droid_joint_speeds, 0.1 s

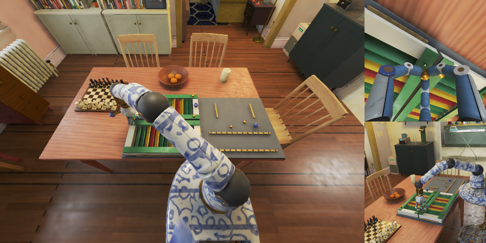R joints -50 60 -5 60 5 60 46, 465 453 91, 0 0 -100, 100 -1 0, 12, tips 0 -15 132, 12 7 132, -13 7 131. Torso joints 522. Base. Head 0 57. Camera 10 151 783, 54 0 -84, 0 -100 0

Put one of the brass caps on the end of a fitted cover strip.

[-0.01, 0.08, 0.00, -0.01, 0.00, -0.07, 0.01, 1.00, 0.000, 0.000, 0.000, 0.000, 0.000, 0.000, 0.000, 0.000, 0.000, 0.000, 0.000, 0.000, 0.00, 0.00, 0.00]
